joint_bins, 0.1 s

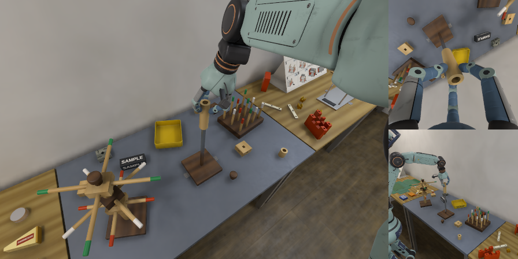R joints -25 14 84 11 64 -54, 469 272 356, 8 28 -96, 25 92 29, 25, tips 0 -21 146, 17 10 146, -18 9 146. Torso joints 273. Base. Head 11 48. Camera 50 225 721, 65 13 -75, 19 -98 0

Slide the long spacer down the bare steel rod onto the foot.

131 128 140 138 114 117 18 128 128 128 128 128 128 128 128 128 128 128 128 128 128 128
